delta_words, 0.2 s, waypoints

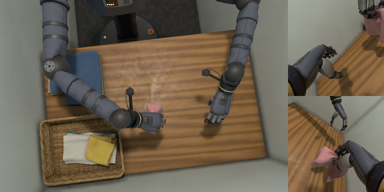R 44 920 -6, 11 99 -1, 99 -11 -10, 11, tips 15 38 122, 21 63 125, 4 64 124, -13 61 121, -28 62 109. L 292 940 18, -8 95 -30, 25 31 92, 69, tips 15 -5 124, 21 -89 125, 4 -89 125, -13 -89 122, -28 -91 109. Base. Camera 1169, 0 100 10, 100 0 0

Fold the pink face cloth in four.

R up 9 close 11t502508497i500493498m500497499r500500501 L up 9 open 1t500500500i500500500m500500500r500500500l500500500 B500500500
